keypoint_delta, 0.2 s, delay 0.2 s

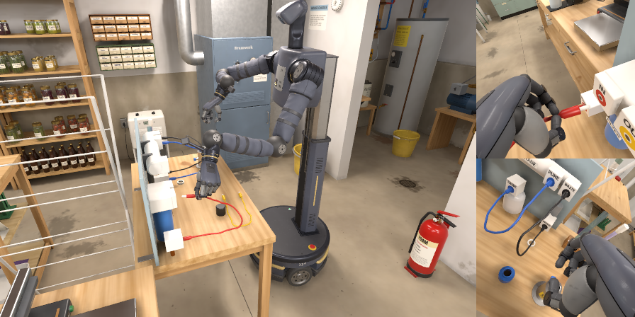R -136 494 1382, 6 99 -13, -91 0 -41, 8, tips 18 30 106, 18 64 108, 6 43 74, -10 41 66, -21 40 60. L -152 583 845, -39 91 -14, -34 0 94, 0, tips 18 -37 107, 19 -52 109, 6 -45 62, -10 -43 56, -22 -42 50. Base. Camera 766, 0 45 89, 100 1 0

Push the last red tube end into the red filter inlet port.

R500500500504500502495500498t500500500i500500500m500500499r500500499l500500500 L473492494528510500532510501t501489494i503512492m500500500r500500500l500500500 B500500500
